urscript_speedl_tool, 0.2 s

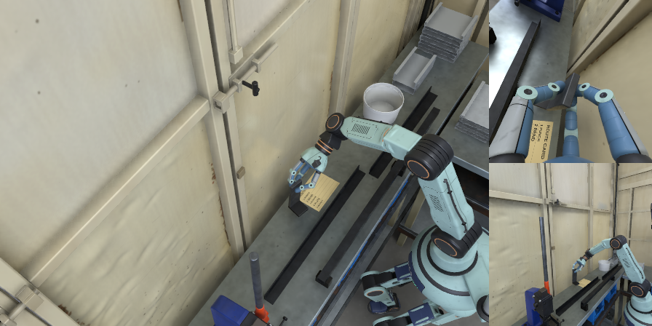R 74 1478 888, -62 56 -55, -66 0 75, 4, tips 0 -17 146, 5 5 144, -5 5 145. Camera 1646, -5 83 56, 100 6 0

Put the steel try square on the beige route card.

speedl(in_tool([-0.124, 0.041, -0.185, -0.37, -0.01, 0.22]), a=5)
rq_move(206)
set_thumb([0.000, 0.000, 0.000])
set_index([0.000, 0.000, 0.000])
set_middle([0.000, 0.000, 0.000])
